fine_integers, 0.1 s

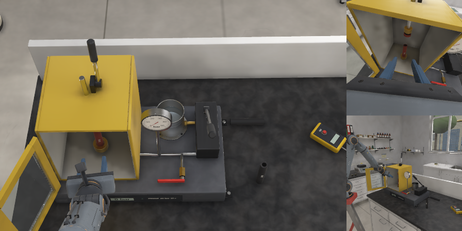R 409 509 1128, 49 64 -59, 79 -62 -1, 52. Camera 104 -165 2469, 37 39 -84, 70 -71 -2
40872,50886,112828,-22434,-10859,-11314,5177

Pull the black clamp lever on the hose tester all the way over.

40089,49433,117776,-22467,-10845,-11233,5177
